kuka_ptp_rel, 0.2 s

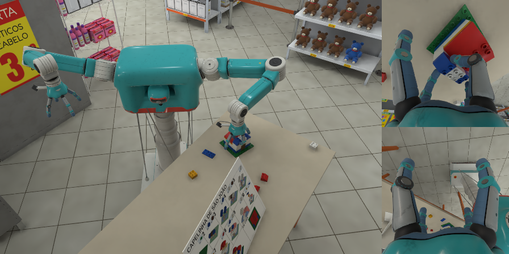R joints 127 102 -92 117 122 -105 -93, 327 -393 326, 0 0 -100, -70 71 0, 126, tips 0 -73 123, 72 0 123, 0 72 123, -72 0 123. L joints 67 93 -70 129 -88 81 -95, 342 388 83, -5 8 -100, -83 -56 0, 30, tips 0 21 121, 75 0 122, 0 -23 123, -75 0 122. Torso joints 344. Base. Camera 1314 168 1137, -71 -1 -70, 2 100 -3

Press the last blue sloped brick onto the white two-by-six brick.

L: PTP_REL {A1 1.18, A2 1.26, A3 1.16, A4 -0.20, A5 2.27, A6 1.49, A7 -0.25}
L: GRIP(33.2)
L: SET_thumb({thumb_x 0.0, thumb_y 3.3, thumb_z 0.2})
L: SET_middle({middle_x 0.0, middle_y -3.6, middle_z -0.2})
